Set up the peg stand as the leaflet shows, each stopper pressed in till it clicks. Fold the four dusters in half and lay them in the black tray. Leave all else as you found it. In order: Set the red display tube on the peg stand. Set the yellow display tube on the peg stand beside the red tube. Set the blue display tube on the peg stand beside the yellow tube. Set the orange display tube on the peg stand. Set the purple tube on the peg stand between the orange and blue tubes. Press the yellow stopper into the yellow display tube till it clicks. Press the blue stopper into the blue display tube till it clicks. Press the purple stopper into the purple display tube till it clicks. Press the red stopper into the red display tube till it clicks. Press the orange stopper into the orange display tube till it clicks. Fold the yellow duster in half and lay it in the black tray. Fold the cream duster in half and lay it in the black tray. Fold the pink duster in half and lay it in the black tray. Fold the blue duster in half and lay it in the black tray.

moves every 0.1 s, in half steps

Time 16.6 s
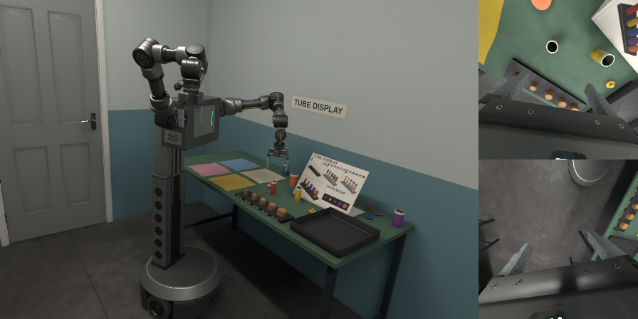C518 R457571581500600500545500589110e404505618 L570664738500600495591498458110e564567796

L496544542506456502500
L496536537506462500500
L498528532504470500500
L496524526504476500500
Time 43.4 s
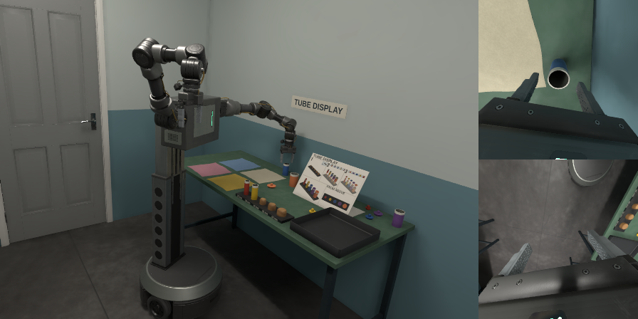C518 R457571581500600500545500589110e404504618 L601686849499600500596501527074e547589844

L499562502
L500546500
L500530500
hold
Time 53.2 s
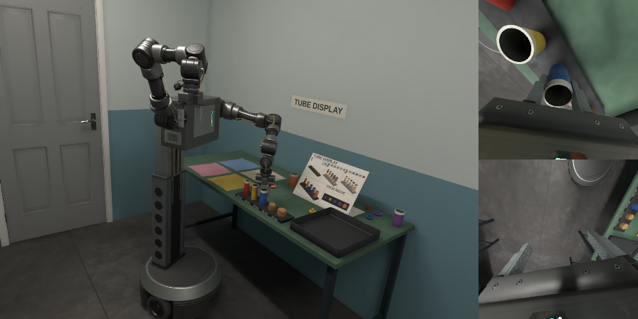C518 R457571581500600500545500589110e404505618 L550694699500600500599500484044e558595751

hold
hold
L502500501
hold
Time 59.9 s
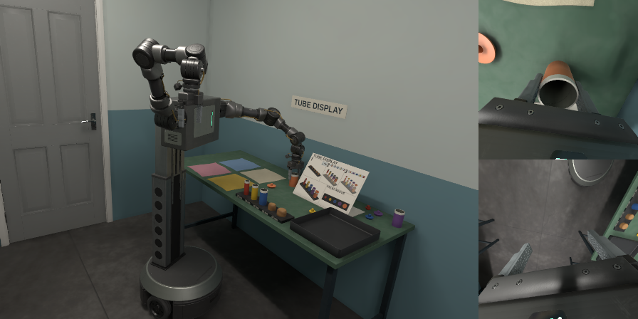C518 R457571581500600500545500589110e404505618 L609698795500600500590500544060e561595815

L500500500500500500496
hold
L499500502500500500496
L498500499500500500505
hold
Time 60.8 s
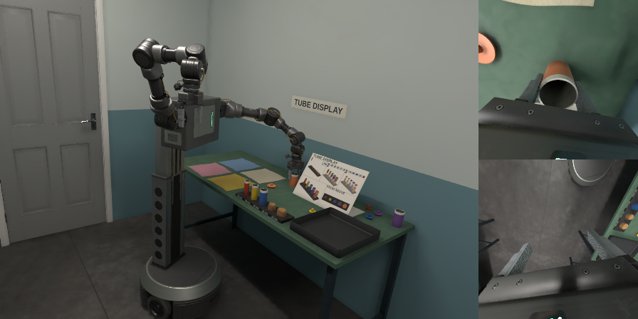C518 R457571581500600500545500589110e404505618 L609698795500600500590500544058e561595816

L500482500
L501462498
L501438498
L496422494500502500500e496448520
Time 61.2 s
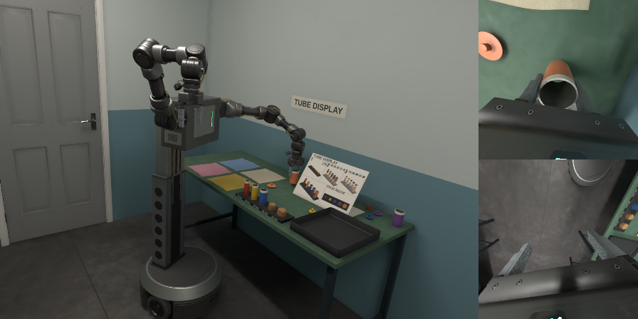C518 R457571581500600500545500589110e404505618 L609690795501600500590499544058e561591818

L485420485500504500500e495442522
L468430472499506502500
L445452454501510503500
L429472441502514501500
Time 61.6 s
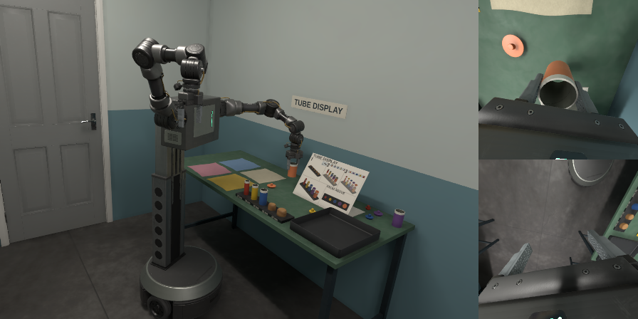C518 R457571581500600500545500590110e404505618 L601678788500600500592500540058e559581822

L417486429500516500500
L416490426499516502500
L420492422499516502500e508492481
L428494418499516502500e513490462
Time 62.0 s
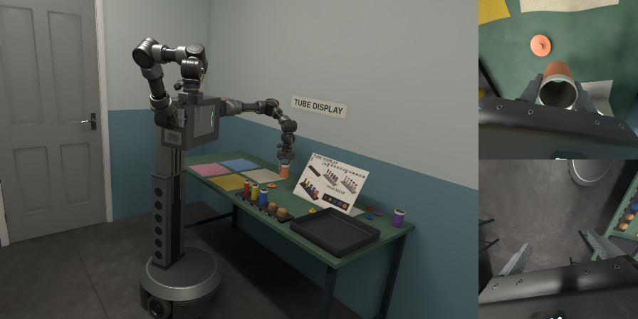C518 R457571582500600500545500589110e404505618 L586676774500600500596499529058e559580822

L439496410499518502500
L452496407499518502500
L466498399500516500500
L476498395500516500500
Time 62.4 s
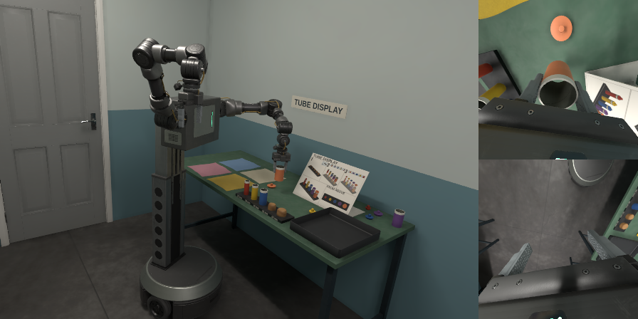C518 R457571581500600500545500589110e404505618 L577675755500600501598500518058e563579810

L485500390500516500500
L490498388500518500500
L493500385498518499500e507500393
L492500387498516499500e501498392
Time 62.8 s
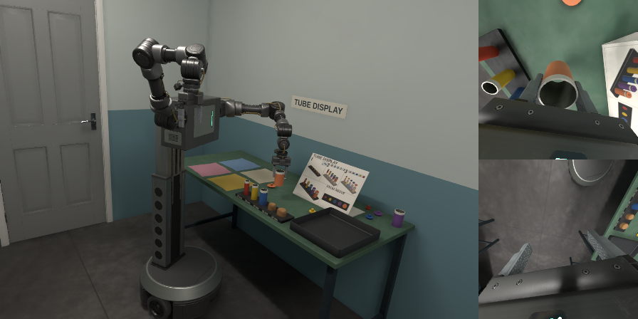C518 R457571581500600500545500589110e404505618 L575675733500600500600500506058e566580790

L492500387498516499500e493498389
L492500389500516500500
L495500392500516500500
L494498398500516500500
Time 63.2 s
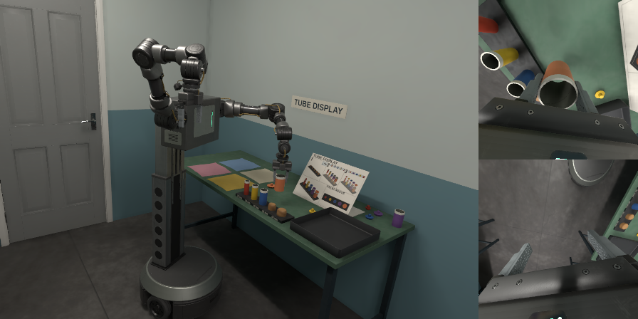C518 R457571581500600500545500589110e404505618 L573675711500600501600500496058e564580768

L494500413498514499500
L497500429498512499500
L498500447
L498498462500506500500
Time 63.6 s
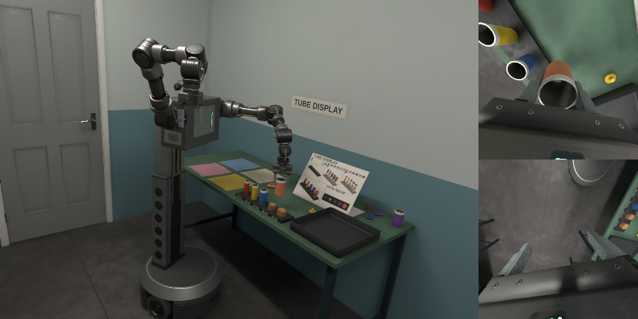C518 R457571581500600500545500589110e404505618 L572675698500600500599500489058e560582753

L499500480
hold
hold
hold
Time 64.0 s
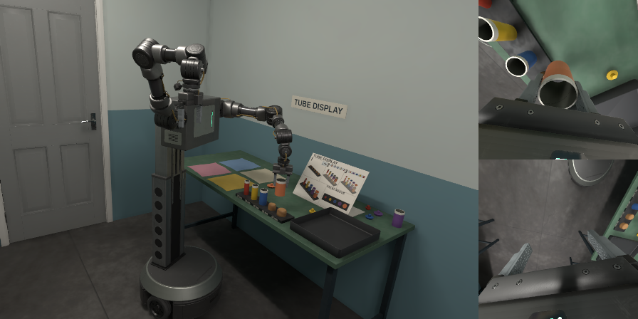C518 R457571581500600500545500589110e404505618 L572675696500600500599500487058e559582750

hold
hold
B504500500
B517500500
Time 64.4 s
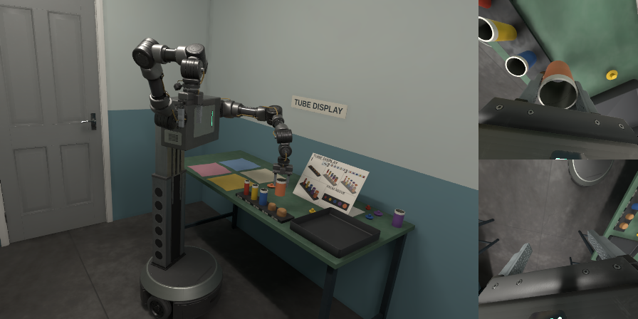C518 R457570581500600500545500589110e404505618 L573675696500600500599500487058e559582750

B533500500
L508504497 B545500501
B546500501
B539500501
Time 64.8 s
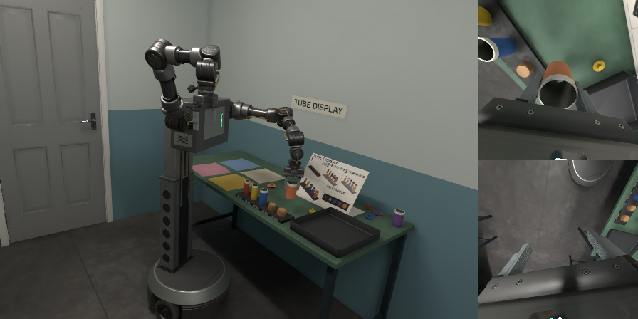C518 R472571574500600500544500590110e418505611 L587676689500600500599500487058e573582744

B524500500
hold
hold
hold
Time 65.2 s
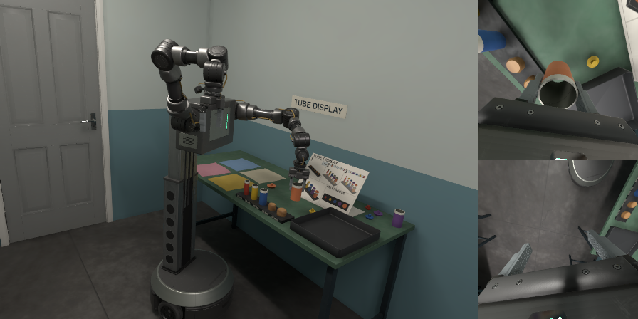C518 R478571571500600500544500590110e423505608 L593675686500600500599500487058e579581742

hold
hold
hold
hold
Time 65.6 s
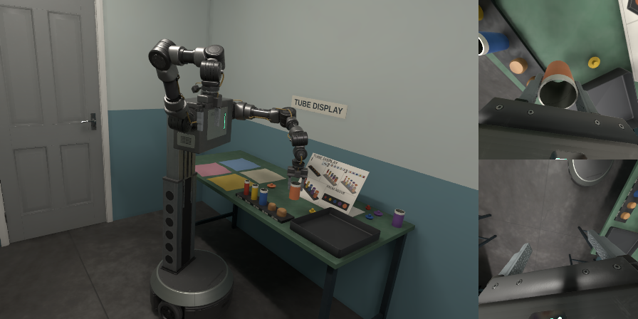C518 R478571571500600500545500590110e424505608 L593676686500600500599500487058e578582741

hold
hold
hold
hold
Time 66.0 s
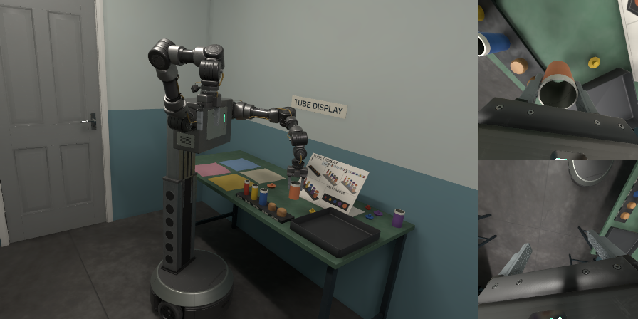C518 R476570572500600500545500590110e424505608 L592675687500600500599500487058e578582741

L497504490
L489504480
L473502472500502500500
L461498464
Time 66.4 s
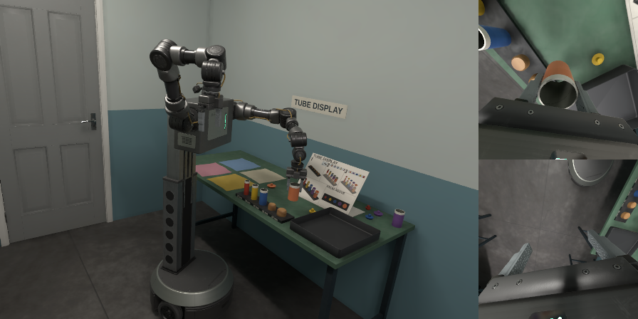C518 R477571571500600500544500590110e424505608 L589676683500600500599500487058e577582739

L453500457500502500500
L451500452500502500500
L452504448500504500500
L454504449
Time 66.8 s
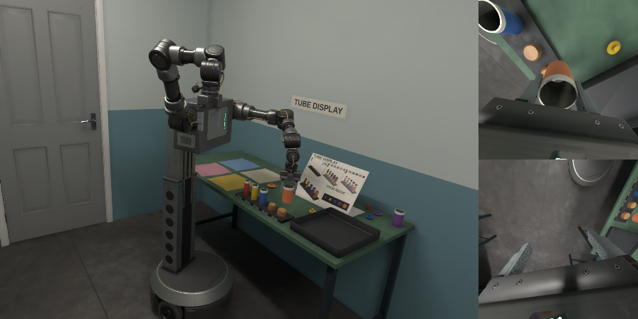C518 R477571571500600500545500590110e424505608 L580676673500600500599500485058e573583730

L459508457
L464512466
L478524480
L491530490
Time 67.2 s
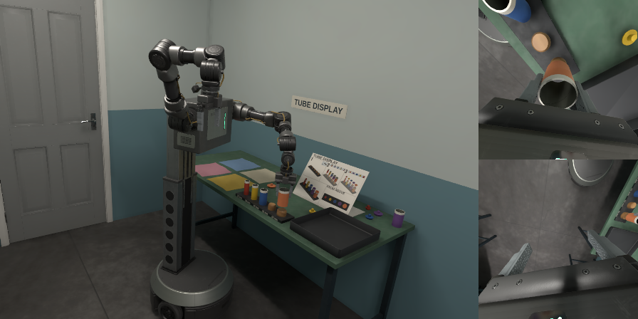C518 R476571572500600500545500590110e424505608 L573679667500600500599500485058e569586723

L499530497
L502524501
L499514502500502500500
hold
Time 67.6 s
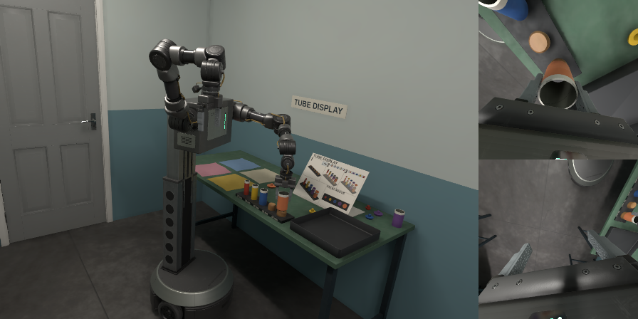C518 R477571572500600500545500590110e424505608 L574683667500600500599500484058e568590723

hold
hold
hold
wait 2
L502500501
